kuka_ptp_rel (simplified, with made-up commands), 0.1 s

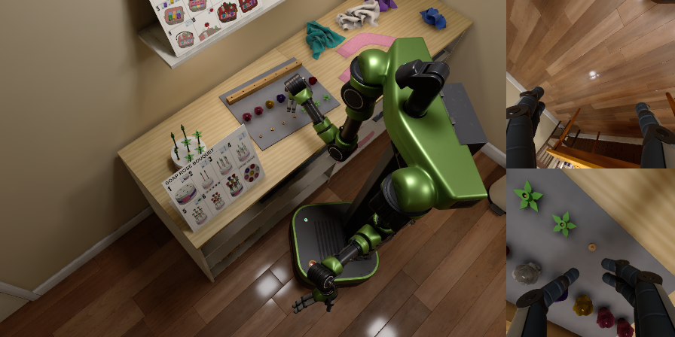R joints 49 -8 132 -31 -100 -136, 253 -502 907, 1 4 -100, 27 96 4, 32, tips 0 -25 146, 12 24 147, -12 24 147. L joints 33 -23 126 -28 -108 -33, 281 427 804, 33 34 -88, -94 6 -33, 126, tips 0 75 145, 12 -74 147, -12 -74 147. Torso joints 605. Base. Camera 546 596 2367, -4 -46 -88, -100 8 1

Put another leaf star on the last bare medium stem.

R: PTP_REL {A1 2.57, A2 -0.20, A3 -0.60, A4 0.12, A5 0.68, A6 0.02}
R: GRIP(32.2)
